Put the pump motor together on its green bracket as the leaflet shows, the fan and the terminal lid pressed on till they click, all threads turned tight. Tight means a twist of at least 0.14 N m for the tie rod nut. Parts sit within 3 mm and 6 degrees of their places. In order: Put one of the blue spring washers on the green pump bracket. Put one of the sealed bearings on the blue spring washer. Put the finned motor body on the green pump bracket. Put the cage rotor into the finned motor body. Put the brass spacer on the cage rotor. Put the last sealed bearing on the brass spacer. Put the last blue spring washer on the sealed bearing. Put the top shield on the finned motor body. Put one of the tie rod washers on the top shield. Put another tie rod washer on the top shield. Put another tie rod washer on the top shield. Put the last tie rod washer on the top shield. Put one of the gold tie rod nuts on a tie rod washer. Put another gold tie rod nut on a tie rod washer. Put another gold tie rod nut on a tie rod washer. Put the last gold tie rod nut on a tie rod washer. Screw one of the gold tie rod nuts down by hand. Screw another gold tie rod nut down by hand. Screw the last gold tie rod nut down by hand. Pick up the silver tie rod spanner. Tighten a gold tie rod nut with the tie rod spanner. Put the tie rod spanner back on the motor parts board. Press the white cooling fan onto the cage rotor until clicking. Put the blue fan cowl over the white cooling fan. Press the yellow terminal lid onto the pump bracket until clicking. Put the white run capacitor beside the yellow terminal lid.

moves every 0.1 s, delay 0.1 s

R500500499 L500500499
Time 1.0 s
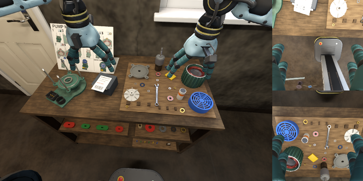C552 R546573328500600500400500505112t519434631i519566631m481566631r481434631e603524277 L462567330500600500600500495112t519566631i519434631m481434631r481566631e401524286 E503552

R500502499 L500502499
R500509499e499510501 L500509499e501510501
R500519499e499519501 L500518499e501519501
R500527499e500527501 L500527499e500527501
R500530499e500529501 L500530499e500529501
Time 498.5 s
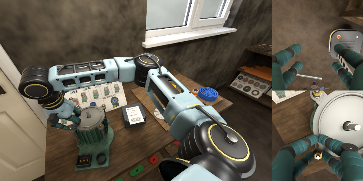C538 R436597323498598518599500512000t518494631i519507631m481515631r481486631e509547339 L387583192500600500565500576056t519536631i519464631m481463631r481536631e418562131 E451537

R507499500500536500500t501500500i500499500m500501501r500501500
R510500498500558500500t500502499i500495498m500497499r500504498e492497496
R511500497500571500500t500503498
R511500495500577500500
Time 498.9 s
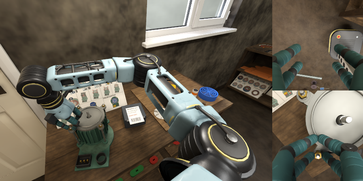C538 R437597322503598517598500482000t519494631i519507631m481515631r481487631e508547338 L387583192500600500565500576056t519536631i519464631m481463631r481536631e418562131 E451537

R510500493500578500500r500505498
R508499492500579500500e495502498
R506499491500579500500i500496498e498500499
R504499490500580500500
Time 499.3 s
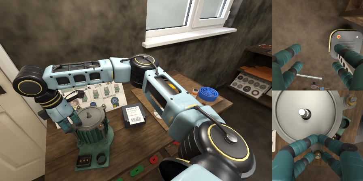C538 R440597321513599510561500421000t519494631i519507631m481514631r481487631e506547337 L388583192500600500565500576056t519536631i519464631m481463631r481536631e418562131 E451537

R502499489500580500500
R500499489500580499500e504501502
R497500490499579499500e507500503
R495500491499579500500e509500504
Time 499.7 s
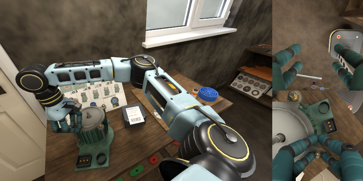C538 R440597317516599497478500402000t519494631i519507631m481514631r481487631e506547337 L388584192500600500565500576056t519536631i519464631m481463631r481536631e418562130 E451537

R493500493499580500500t500502499e512500505
R492500495500580500500e514498505
R491500497499580500500e512496504
R491500499499579501500e513494504
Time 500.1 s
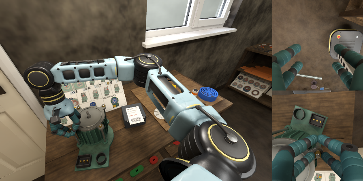C538 R438597314506599485407500464000t519494631i519507631m481514631r481487631e509547339 L387584192500600500565500576056t519536631i519464631m481463631r481536631e418562130 E451537

R491500502499579501500i500497498
R491500504500580501500t500502499
R492500506500580501500
R494499508500580501500e506490500
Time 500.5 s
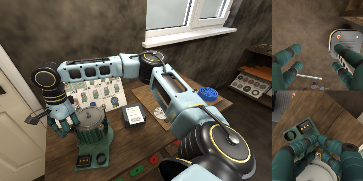C538 R434597314492599486413500548000t519494631i519507630m481514631r481487631e513545340 L387583192500600500565500576056t519536631i519464631m481463631r481536631e418562131 E451537

R496499509500579501500e505488499
R498499510500579501500e502488498
R500499511500580501500e498487496
R503500511500580501500e495487495
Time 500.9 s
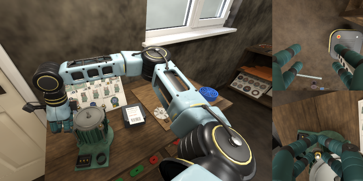C538 R432597317484599497481500598000t519494630i519507630m481514631r481487631e515542340 L387583192500600500565500576056t519536631i519464631m481463631r481536631e418562131 E451537

R505500510500580501500e493487494
R506500508501567501500
R504500505501543501500
R503500503
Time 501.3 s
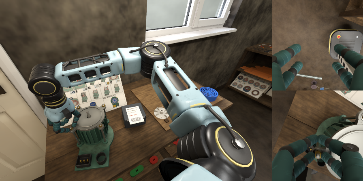C538 R433596321487599510561500579000t519494630i519507630m481514631r481487631e513538338 L387583192500600500565500576056t519536631i519464631m481463631r481536631e418562131 E451537

R502500501500508500500
hold
hold
hold
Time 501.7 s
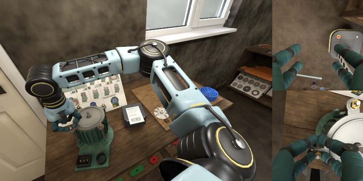C538 R433596321489598513575500566000t519494630i519507630m481514630r481488631e512537338 L387583192500600500565500576056t519536631i519464631m481463631r481536631e418562131 E451537

hold
Rt500501499i500498499m500498499r500503499
R502499501t500496500i500503500m500501500r500500499
Rt500490501i500509501m500503501r500497501
Rt500490501i500510501r500496501
Ri500507501r500496501
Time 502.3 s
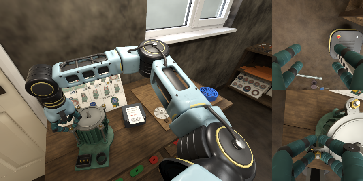C538 R433596322489599513575500566004t519490631i519510630m481515631r481486631e512537338 L387583192500600500565500576056t519536631i519464631m481463631r481536631e418562131 E451537

Rm500502500r500497500
Rr500499500
hold
R500499498500488500500m500502500
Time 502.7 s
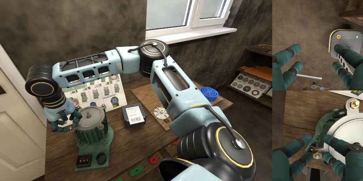C538 R433596322489599513575500566018t519483631i519516631m481516631r481483631e512537338 L387583192500600500565500576056t519536631i519464631m481463631r481536631e418562131 E451537

R498497496500467500500
R497496494500447500500e506506504
R497496492500434501500m500499500e507508505
R499498491500429501500m500499500e507510505
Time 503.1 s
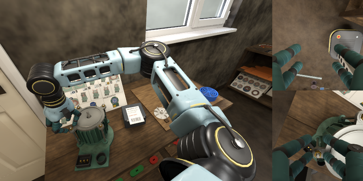C538 R432596320485599508546499589018t519483631i519517631m481518631r481483631e513538338 L387583192500600500565500576056t519536631i519464631m481463631r481536631e418562131 E451537

R501499490499428501500e504511504
R503500491499427500500
R504499491499427500500
R506500492500427500500
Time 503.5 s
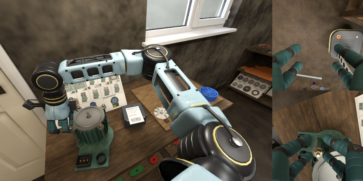C538 R432595317483599497479500598018t519483631i519517631m481517631r481483631e515541340 L387583192500600500565500576056t519536631i519464631m481463631r481536631e418562131 E451537

R507500493500427501500e493510500
R508500494500427501500e492508499
R510499495499427500500e490507498
R511499498500427500500e488506497
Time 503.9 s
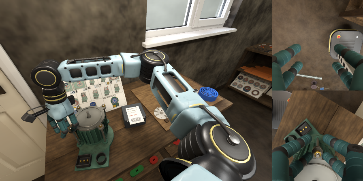C538 R434596314492599485410500544018t519483631i519517631m481517631r481483631e514545340 L387583192500600500565500576056t519536631i519464631m481463631r481536631e418562131 E451537

R511500499500427499500e487506496
R509501500500438500500e488504496
R506503500500460500500
R503504499
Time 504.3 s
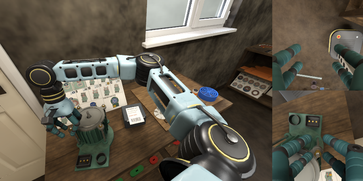C538 R437596314505599484404500472018t519483631i519517631m481517631r481483631e510547339 L387584192500600500565500576056t519536631i519464631m481463631r481536631e418562131 E451537

hold
hold
hold
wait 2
Rt500505500i500494500m500496500r500505500
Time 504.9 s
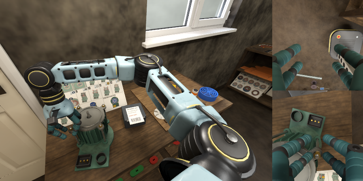C538 R438597314506599485408500462018t519483631i519517631m481517631r481483631e509547339 L387584192500600500565500576056t519536631i519464631m481463631r481536631e418562131 E451537

hold
Rt500505500i500494500m500495500r500505500
Rt500505500i500494500m500495500r500500499
Rt500505500i500494500m500498500
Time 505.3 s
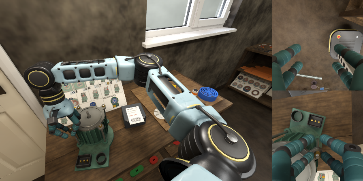C538 R438597314506599485408500462007t519488631i519511631m481513631r481486632e509547339 L387584192500600500565500576056t519536631i519464631m481463631r481536631e418562131 E451537

Rt500505500i500494500m500501500
Ri500498500m500499500r500501500
Rt500503498i500494497m500493497r500507498
R501500500499503500500t500507496i500487493m500485494r500514495
R498500500499522500500t500507496r500514495
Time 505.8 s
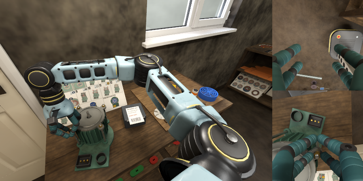C538 R438597314506599485408500462000t519493631i519506632m481512631r481485631e509547339 L387584192500600500565500576056t519536631i519464631m481463631r481536631e418562131 E451537

R496500500500543500500t500501499i500497498m500495498r500504498
R494500501500560500500r500504499e510495503
R493500502500569500500
R493500504500572500500
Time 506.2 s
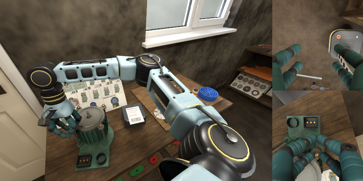C538 R436597314501599483400500497000t519492630i519505631m481512631r481486631e511547340 L387584192500600500565500576056t519536631i519464631m481463631r481536631e418562131 E451537

R493500505500573501500
R494500506500573501500e508491501
R495500507500573501500e507489500
R497500508499573501500e504488499
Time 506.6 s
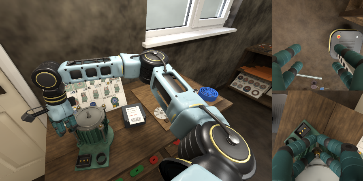C538 R433597315489599488427500569000t519492630i519506630m481512631r481486631e514545340 L387583192500600500565500576056t519536631i519464631m481463631r481536631e418562131 E451537

R499500509500573501500e502489498
R501500509500574501500e499489497
R503500509500574501500e496489496
R505500509500573501500e494489495
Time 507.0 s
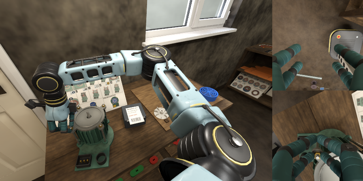C538 R432596318483599500499500600000t519492630i519506630m481512631r481486631e515541340 L388583192500600500565500576056t519536631i519464631m481463631r481536631e418562131 E451537

R506500508500569501500e492489494
R505500505501551500500
R503500503501530500500
hold
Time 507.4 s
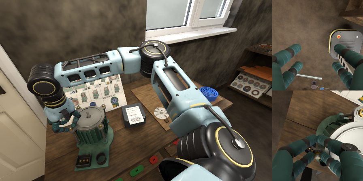C538 R433596321487599511567500574000t519492630i519506630m481512631r481487631e513537338 L387583192500600500565500576056t519536631i519464631m481463631r481536631e418562131 E451537

hold
hold
hold
hold
Ri500497499
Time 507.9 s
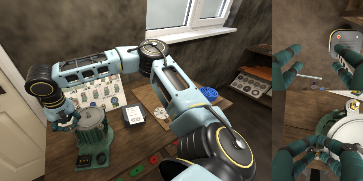C538 R433596322489598513575500566000t519492630i519506630m481512631r481487631e512537338 L387583192500600500565500576056t519536631i519464631m481463631r481536631e418562131 E451537

Rt500499500i500501499m500497499r500502499
Rt500494500i500507500m500502500r500499500
Rt500491500i500511500m500505500r500497500
Rt500492501i500510501r500496501
Rt500496501i500506501m500504501
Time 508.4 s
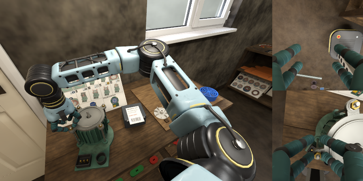C538 R433596322489598513575499566011t519485630i519513630m481515631r481485631e512537338 L387583192500600500565500576056t519536631i519464631m481463631r481536631e418562131 E451537

Rr500499500
Rm500503501
hold
R502499500m500503500
R502498500
hold
Rm500501500
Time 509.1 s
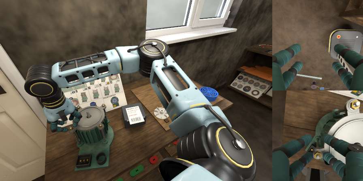C538 R433596321489598513575499566018t519483631i519517631m481518631r481483631e512537338 L387583192500600500565500576056t519536631i519464631m481463631r481536631e418562131 E451537

Rm500499500
R501499500
hold
Rm500499500
R501497500
R501488500
R501480500
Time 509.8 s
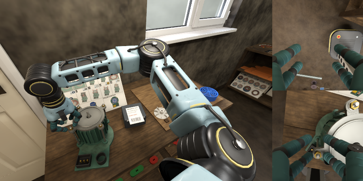C538 R433596321489598513575499566018t519483631i519517631m481517631r481483631e512536338 L387583192500600500565500576056t519536631i519464631m481463631r481536631e418562131 E451537

R502481500
hold
R502495500
hold
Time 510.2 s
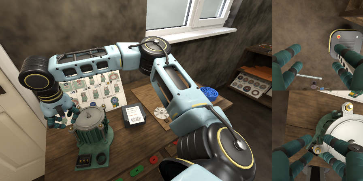C538 R433590322489598513575500566018t519483631i519517631m481517631r481483631e513535337 L387583192500600500565500576056t519536631i519464631m481463631r481536631e418562131 E451537

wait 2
Rt500497501i500503501m500502501r500497501
Rt500486504i500515504m500514504r500485504
Rt500469504i500532504m500531504r500468504
Rt500461500i500542500m500542500r500458500
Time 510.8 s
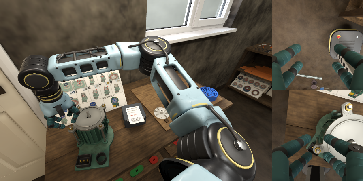C538 R433590321489598513575500566026t519478633i519521633m481521632r481479632e513535337 L387583192500600500565500576056t519536631i519464631m481463631r481536631e418562131 E451537

Rt500466495i500536496m500536496r500464496
Rt500480495
Rr500490497
Rm500504499
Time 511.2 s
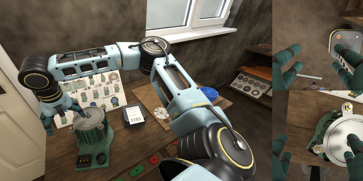C538 R433590321489598513575499566110t519436632i519562633m481562632r481438632e513535337 L387583192500600500565500576056t519536631i519464631m481463631r481536631e418562131 E451537

hold
R503496501500499500500t500512500i500489500m500488500r500512500
R507491503499496500500i500488500m500488500r500512500
R517489509499490500500t500511500i500489500m500489500r500511500
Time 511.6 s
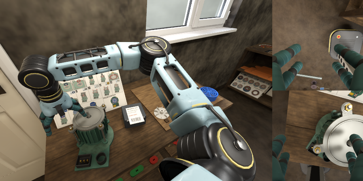C538 R433590321489598513575499566111t519437631i519564632m481563632r481437632e513535337 L387583192500600500565500576056t519536631i519464631m481463631r481536631e418562131 E451537

R530491517499482500500t500511499i500490499m500490499r500510499
R544495525499475499500t500512497i500490499m500489499r500511499
R553499530499469498500t500512491i500490495m500489494r500511494e558513513
R559501533499466498500t500518483i500488488m500487487r500513487e563515509
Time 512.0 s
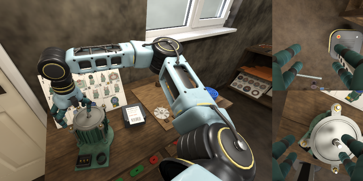C538 R443587327487599510560500580075t519456629i519547631m481546631r481454631e522536340 L388583192500600500565500576056t519536631i519464631m481463631r481536631e418562131 E451537

R561503533499464497500t500514485i500483483m500484483r500516483e563518505
R561507534499464497500t501510488i500486485m500487485r500513485e562520500
R561511534499464497500t500508493i500489488m500490489r500510489
R560515533500464497500t500508496i500492492m500491493r500508493
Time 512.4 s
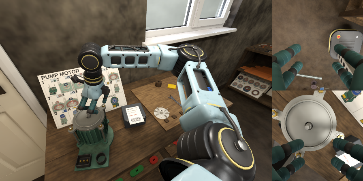C538 R461588338486599504525500597040t519473612i519529615m481529614r481471614e542541342 L387583192500600500565500576056t519536631i519464631m481463631r481536631e418562131 E451537

R560518532500464497500t500509499i500492496m500491497r500508497
R560520532500464497500t500505500i500491499m500491499r500509499
R559521532500465497500t500503500i500498499m500499499r500501499
R559522532501465497500t500505498i500495497m500496497r500505497
